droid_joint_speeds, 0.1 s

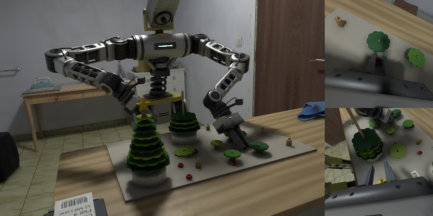R joints 72 73 -94 113 -67 39 -55, 404 -186 126, 18 68 -71, 97 -25 0, 29. L joints 70 15 -105 75 -154 68 101, 589 86 25, 68 18 -71, 26 -97 0, 18. Torso joints 423. Base. Camera 1219 -460 377, -91 34 -24, 37 93 -6

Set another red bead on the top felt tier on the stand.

[0.00, 0.01, 0.00, 0.01, 0.00, -0.01, 0.00, 0.74, 0.22, 0.14, 0.11, 0.38, 0.16, 0.27, -0.10, 0.89, 0.001, 0.000, 0.000, 0.00]
